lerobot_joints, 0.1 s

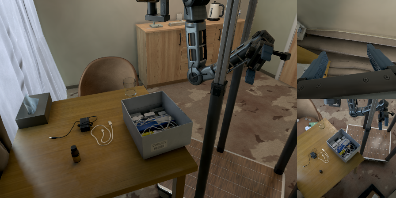R joints -145 4 -23 133 111 87 -65, -42 297 335, -8 98 -18, -29 15 95, 94. Torso joints 412. Camera -67 1030 621, 46 -72 -53, -85 -53 -3
{"j1.pos": -144.9, "j2.pos": 4.0, "j3.pos": -22.6, "j4.pos": 133.0, "j5.pos": 110.8, "j6.pos": 86.9, "j7.pos": -64.7, "grip.pos": 100, "t1.pos": 412.1}

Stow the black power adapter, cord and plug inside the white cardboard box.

{"j1.pos": -141.9, "j2.pos": -9.7, "j3.pos": -29.6, "j4.pos": 134.5, "j5.pos": 102.5, "j6.pos": 72.6, "j7.pos": -54.5, "grip.pos": 100, "t1.pos": 411.5}
